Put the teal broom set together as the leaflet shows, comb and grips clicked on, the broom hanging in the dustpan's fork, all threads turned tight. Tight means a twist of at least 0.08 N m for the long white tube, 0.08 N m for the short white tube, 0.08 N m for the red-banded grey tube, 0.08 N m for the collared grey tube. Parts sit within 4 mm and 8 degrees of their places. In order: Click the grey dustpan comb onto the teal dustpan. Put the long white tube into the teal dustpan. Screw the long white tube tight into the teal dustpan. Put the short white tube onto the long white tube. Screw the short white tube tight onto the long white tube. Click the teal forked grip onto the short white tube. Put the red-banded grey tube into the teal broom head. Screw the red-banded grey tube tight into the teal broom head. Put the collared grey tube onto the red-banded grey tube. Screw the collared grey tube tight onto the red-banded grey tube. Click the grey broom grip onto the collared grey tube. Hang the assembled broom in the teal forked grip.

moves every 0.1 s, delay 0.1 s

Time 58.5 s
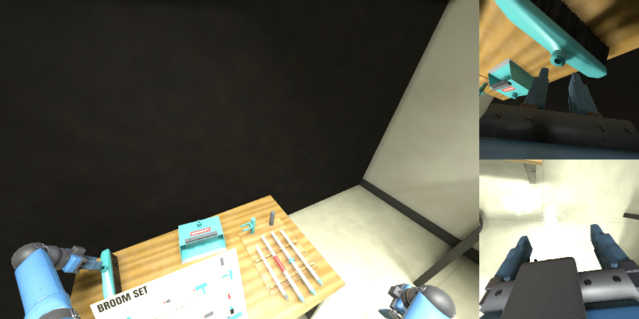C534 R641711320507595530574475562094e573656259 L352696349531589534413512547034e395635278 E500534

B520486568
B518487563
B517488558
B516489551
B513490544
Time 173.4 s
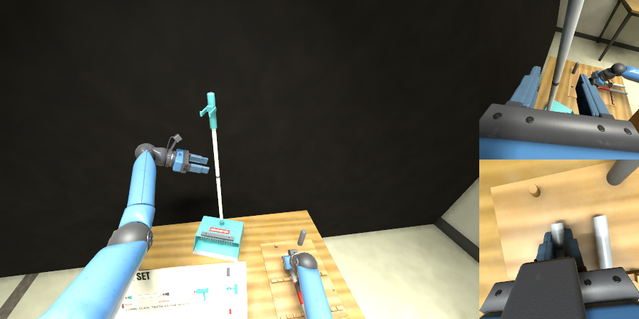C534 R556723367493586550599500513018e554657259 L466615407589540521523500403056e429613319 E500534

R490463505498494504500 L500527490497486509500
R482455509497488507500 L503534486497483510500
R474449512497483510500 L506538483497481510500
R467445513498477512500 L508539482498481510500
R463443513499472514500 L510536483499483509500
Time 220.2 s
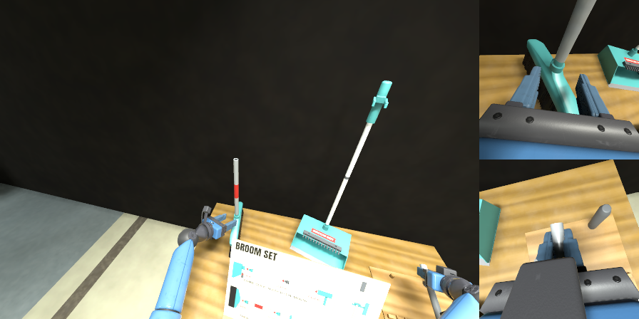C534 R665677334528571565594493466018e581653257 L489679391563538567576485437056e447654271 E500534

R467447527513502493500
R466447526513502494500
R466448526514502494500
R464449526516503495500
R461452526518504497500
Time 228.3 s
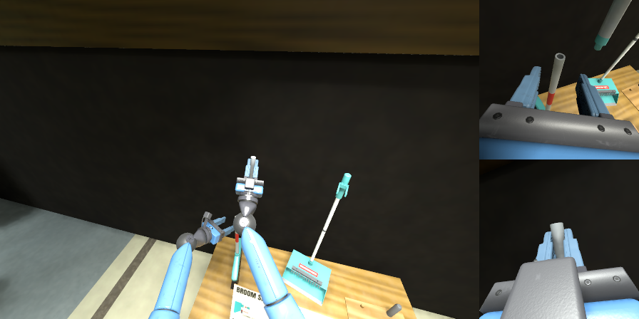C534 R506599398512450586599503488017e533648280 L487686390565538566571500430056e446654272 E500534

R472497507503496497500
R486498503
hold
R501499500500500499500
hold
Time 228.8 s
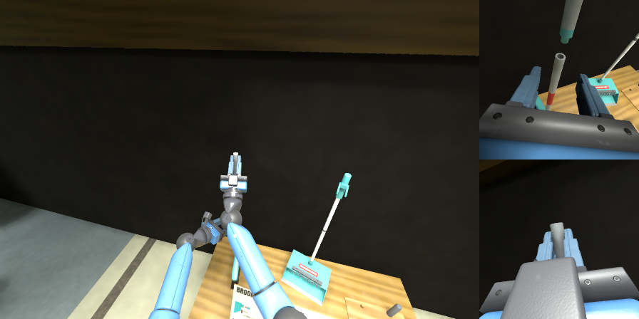C534 R496598401506446584600500492017e530646283 L487686390565538566571500430056e446654272 E500534

R501500500
L500500501
R500501500 L503502504
R500503500 L507506507
R501505500500500501500 L512510511
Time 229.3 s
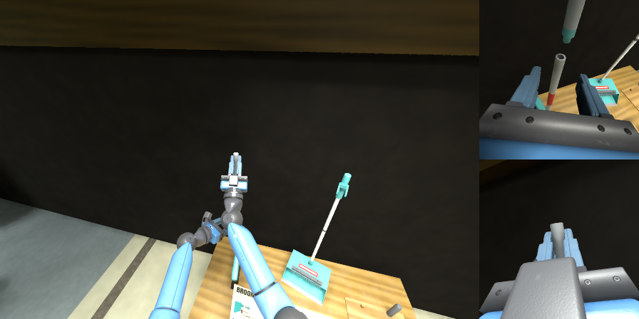C534 R496598401506446584600499492017e530646283 L488687391565537566571500430056e447653274 E500534

R501506500 L515512515501500501500
R501506501 L515511515
R501506501 L513509513
R501505500 L511505511
R500504499 L509503509
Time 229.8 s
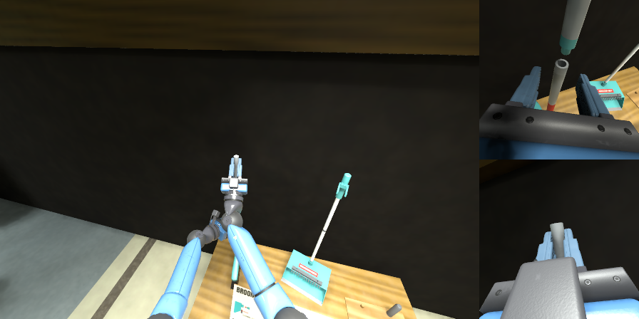C534 R496602402506446584600500492017e530646283 L495692399565537566571501430056e450648284 E500534

L507502507
L505501505
R500499500
hold
L500500500500501500460
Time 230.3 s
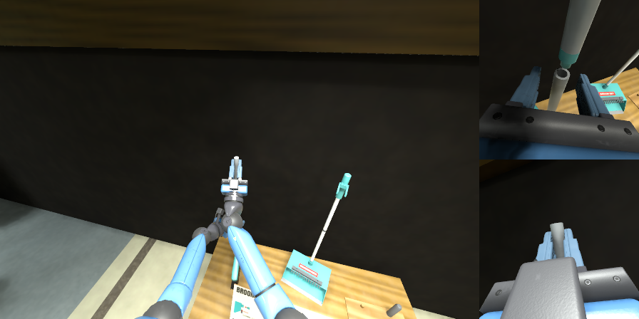C534 R496603402506446584600500492017e530646283 L498693402565537566571501430056e451646287 E500534

L500500500500501500460
L500500500500500500460
L500500499
L500499499500500500460
L500499499500500500466
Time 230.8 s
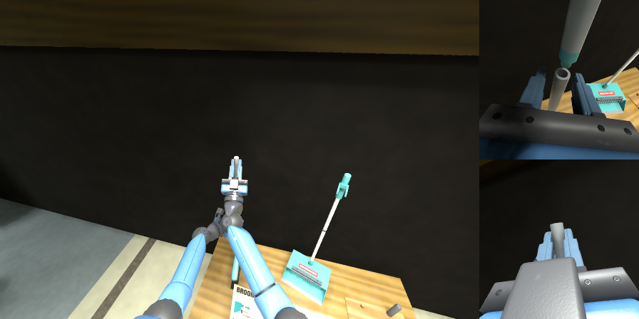C534 R496603402506446584600500492017e530646283 L498693402565537566571501429027e451646288 E500534

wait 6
R500499499
hold
hold
hold
R500501499
R499502499
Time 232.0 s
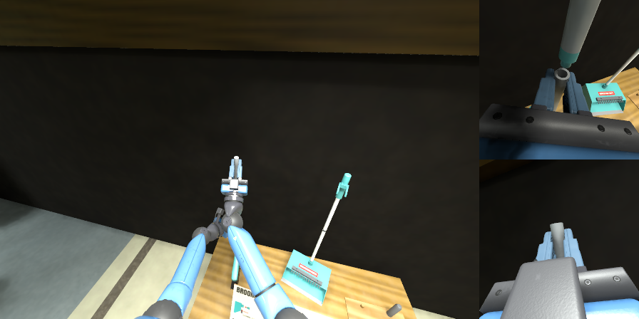C534 R496603402506446584600500492017e530646282 L498693402565537566571501429018e451646288 E500534

R498503499
R499504499
R499505499
R500505499
R500504499
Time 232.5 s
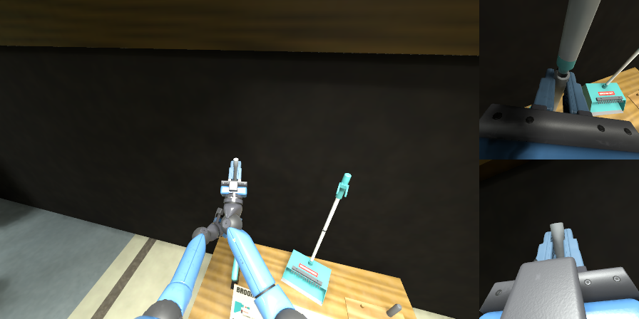C534 R496605401506446584600500492017e530646282 L498693402565537566571501429018e451646288 E500534

R500504500
R500504500
R500504500
R500506499
R500500500
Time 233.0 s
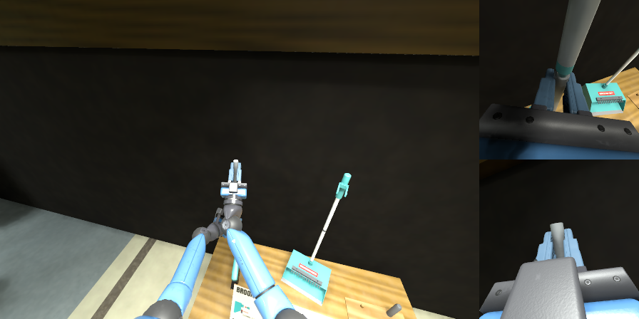C534 R496607402507446584600500492017e530646282 L498693402565537566571501429018e451646288 E500534

hold
hold
hold
hold
hold
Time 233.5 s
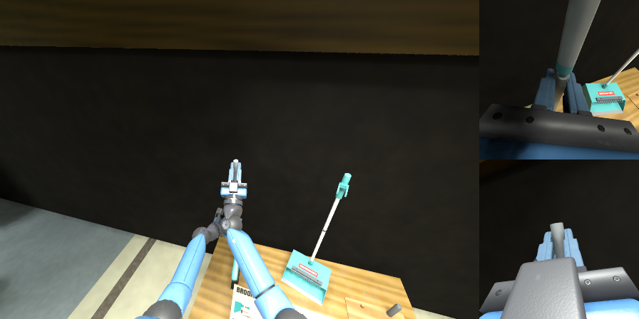C534 R496606401507446584600500492017e530646282 L498693402565537566571500429018e451646288 E500534

R500500499500500500520
hold
hold
hold
hold
hold
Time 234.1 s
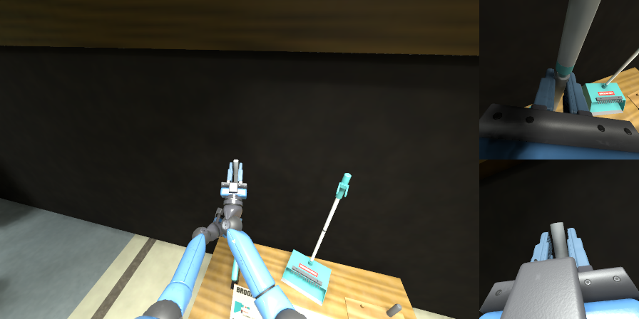C534 R496607401507446584600500492037e530646282 L498693402565537566571500429018e451646288 E500534

hold
hold
R500499500499500500500
R500499501497500501500
R500500501494500501500
R501500501491500501500
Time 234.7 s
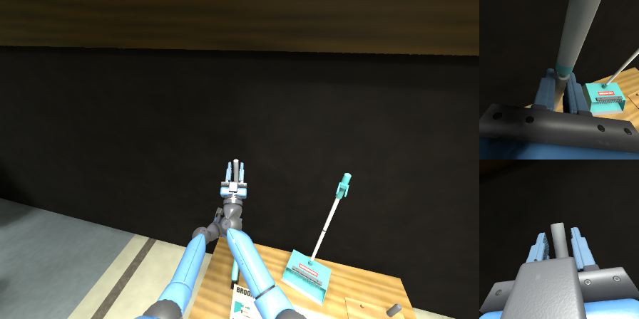C534 R496607402507451587600500492037e530646281 L498693402565537566571500429018e451646288 E500534

R501500502488500501500
R501499502486501501500
R500500502485500501500
R500500503484500501500
R500501503482500502500
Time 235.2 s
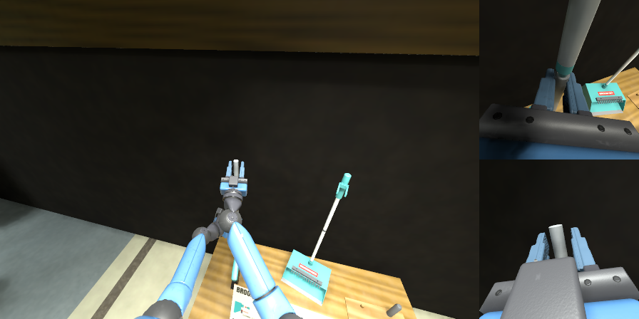C534 R496607403508475597600500491037e529647281 L498693402565537566571500429018e451646288 E500534

R500502503479500502500
R500504503476500502500
R499505503473500502500
R499507502470499502500
R499507502468499502500
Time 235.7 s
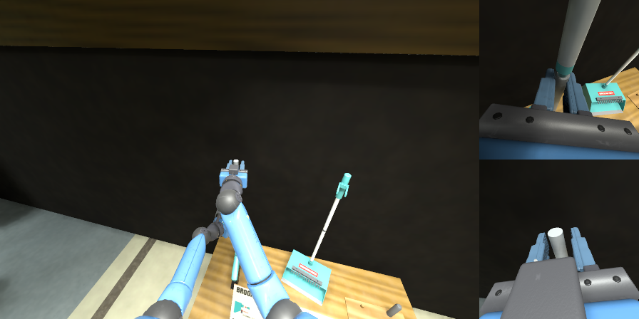C534 R496609404509517598600501491037e526642287 L498693402565537566571500429018e451646288 E500534

R500507501467500502500
R500508500467500503500
R500508498467500503500
R500507496467500503500
R500506494468500503500
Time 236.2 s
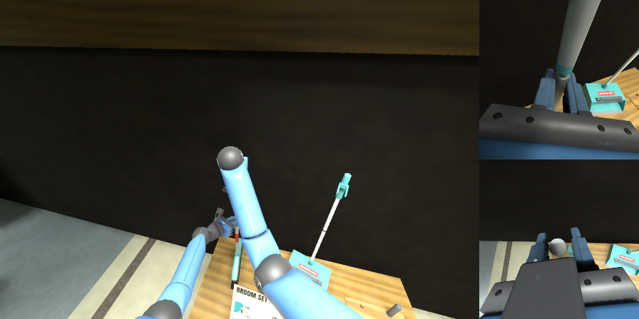C534 R496613404505575566600500492037e520619309 L498693402565537566571500429018e451646288 E500534

R500506493469500502500
R500505493470500502500
R500504493473500502500
R500503493476500502500
R500502494481500502500
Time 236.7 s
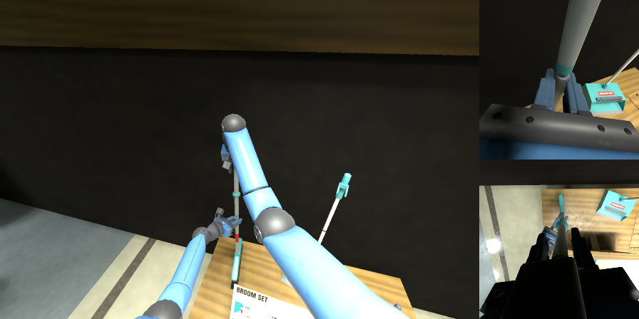C534 R496616401502598517600500492037e521592323 L498693402565537566571500429018e451646288 E500534

R500501496486500502500
R500501497490500501500
R500500498494500501500
R500500499497500500500
hold
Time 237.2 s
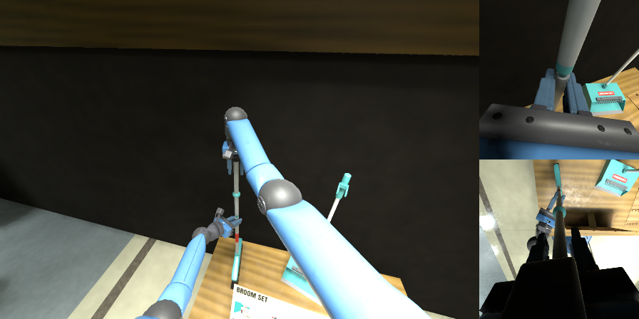C534 R496617399500600500600500492037e522578326 L498693402565537566571500429018e451646288 E500534

hold
hold
R500500500500500500463
hold
hold
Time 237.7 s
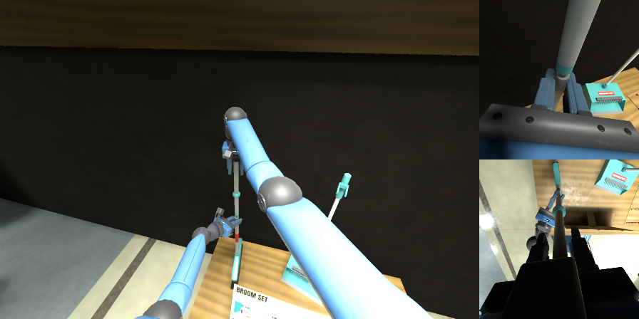C534 R496617399500600500600500492028e522576326 L498693402565537566571500429018e451646288 E500534

hold
hold
hold
R500499499501507500500
R500500499501527500500
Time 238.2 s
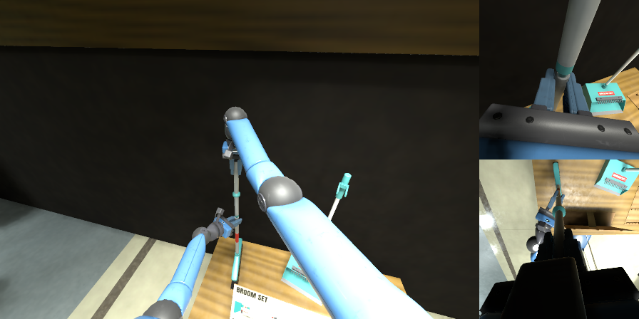C534 R496617399500600500599500488018e522577326 L498693402565537566571500429018e451646288 E500534

R500500500500545500500
R500500500500552500500
R500500500500554500500
R500500500500554500500
R500500500500553500500
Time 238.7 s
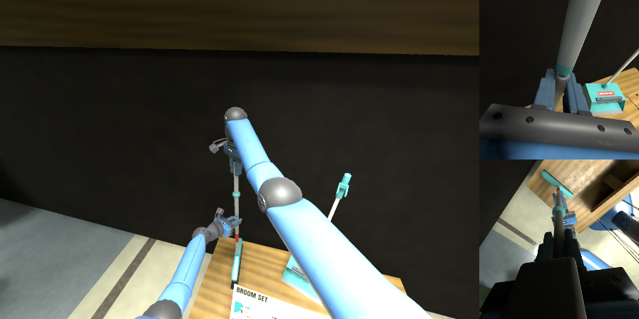C534 R496617399500600500547500412018e522577326 L498693402565537566571500429018e451646288 E500534

R500500499500553500500
R500500499500554500500
R500500500500554500500
R500500500500553500500
R500500500500553500500
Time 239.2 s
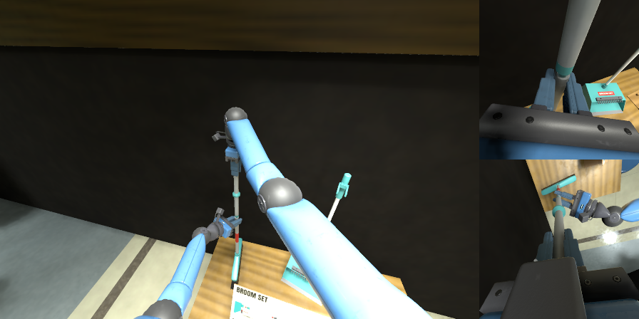C534 R496617399500600500448500414018e522577326 L498693402565537566571500429018e451646288 E500534

R500500500500547500512
R500500500500526500500
R500500500500508500500
R500499499
R500499499500492500500
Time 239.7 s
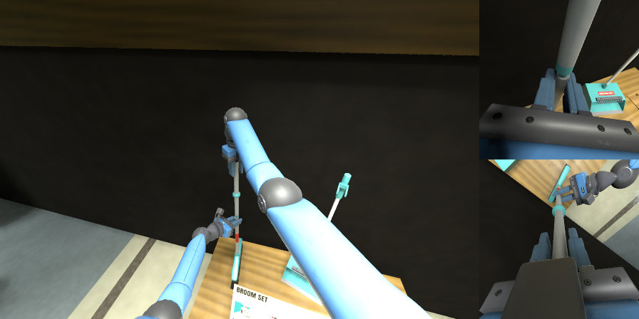C534 R496617399500600500417500445030e522577326 L498693402565537566571500429018e451646288 E500534

R500500499500470500500
R500500500500451500500
R500499500500443500500
R500499500500442500500
R500500499500442500500
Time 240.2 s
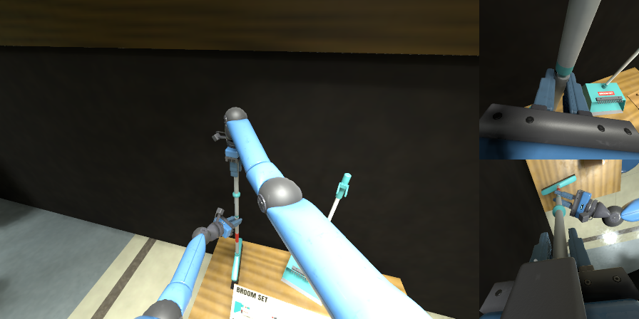C534 R496617399500600500477500403030e522577326 L498693402565537566571500429018e451646288 E500534

R500500499500442500500
R500500500500442500500
R500499500500442500500
R500499499500442500500
R500500499500442500500
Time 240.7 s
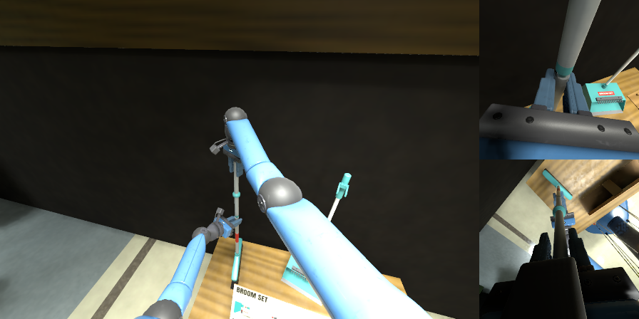C534 R496617399500600500584500446030e522577326 L498693402565537566571500429018e451646288 E500534

R500500500500442500500
R500499500500442500500
R500499500500443500500
R500500499500442500500
R500500499500442500500
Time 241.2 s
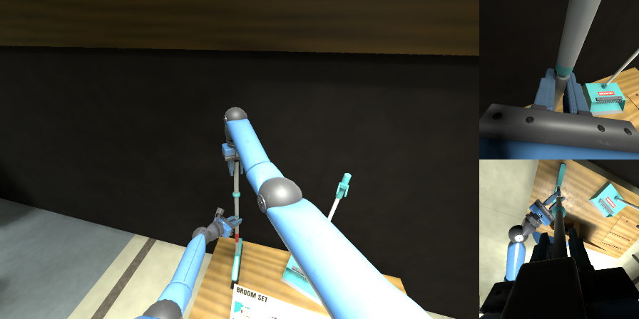C534 R496617399500600500586500552030e522577326 L498693402565537566571500429018e451646288 E500534

R500500500500442500500
R500499500500442500500
R501499499500442500500
R500500499501442500500
R500500500501443500500
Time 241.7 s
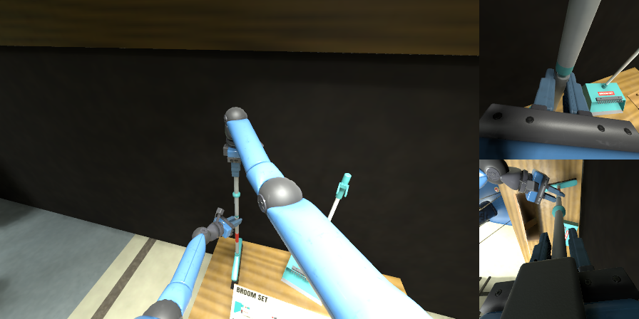C534 R496617399500600500491500600030e522578326 L498693402565537566571500429018e451646288 E500534

R500499500500442500500
R500499500500442500500
R500500500500442500500
R500500499500442500500
R500499499501442500500
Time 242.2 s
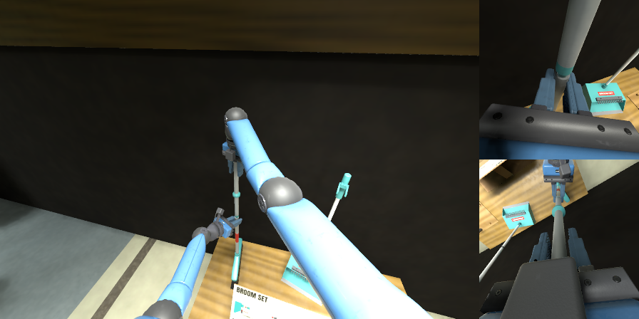C534 R496617399500600500407500536030e522577326 L498693402565537566571500429018e451646288 E500534

R500500500501450500470
R500500500500472500500
hold
R500499500500499500500
hold
